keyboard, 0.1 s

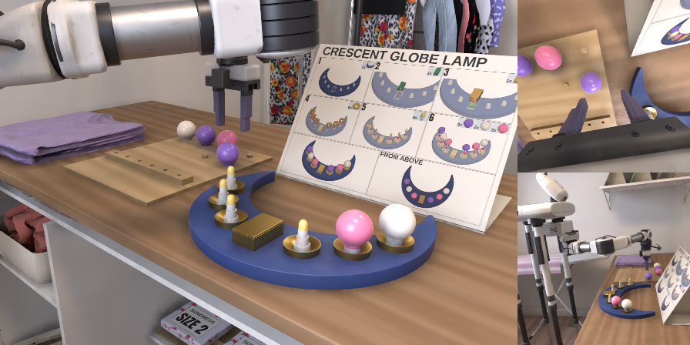R -52 226 933, 0 100 -1, 77 0 -64, 60. Base. Camera 337, 0 34 94, 100 -1 0

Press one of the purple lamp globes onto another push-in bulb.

> a4 f7 w8
